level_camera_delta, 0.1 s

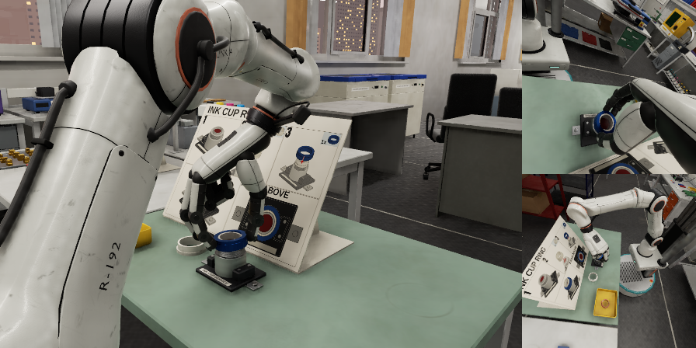R -52 294 689, 9 99 -4, -98 8 -19, 49, tips 21 30 176, 34 101 178, 9 100 177, -14 61 79, -31 59 72. Camera 371, 0 26 97, 100 -1 0

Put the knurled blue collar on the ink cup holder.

R502501499502500503485t503531492i498484496m500485495r500500500l501500500
